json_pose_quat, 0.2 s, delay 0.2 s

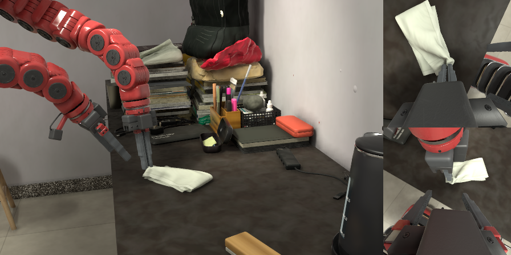R 421 -128 90, 52 24 -82, 42 -91 -1, 79. L 494 -99 35, 7 -16 -99, -92 -39 0, 3. Camera 415 -1273 474, 16 95 -28, 98 -18 -5
{"right": {"position": [0.421, -0.128, 0.090], "rotation": [0.067, -0.932, -0.206, -0.291], "gripper": 0.079}, "left": {"position": [0.494, -0.099, 0.035], "rotation": [0.046, 0.831, -0.549, 0.073], "gripper": 0.003}}

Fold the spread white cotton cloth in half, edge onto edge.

{"right": {"position": [0.421, -0.128, 0.091]}, "left": {"position": [0.485, -0.102, 0.020], "rotation": [0.047, 0.831, -0.550, 0.073], "gripper": 0.000}}
